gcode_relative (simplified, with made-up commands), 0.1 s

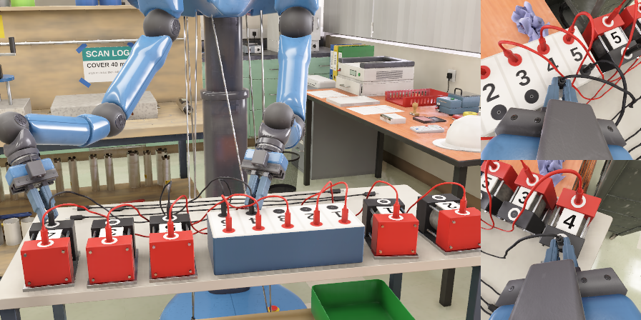R 664 -490 950, 51 37 -78, 57 -82 -2, 13. L 680 -32 952, 52 -37 -77, -57 -82 1, 13. Base. Camera 1793 -227 1399, -95 14 -29, 15 99 -1

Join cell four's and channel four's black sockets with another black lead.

T1 G91 G1 X0.0 Y0.0 Z0.0 A0.1 B0.0 C-0.1 S27.5
T2 G91 G1 X0.0 Y0.0 Z0.0 A0.0 B0.0 C0.0 S26.5
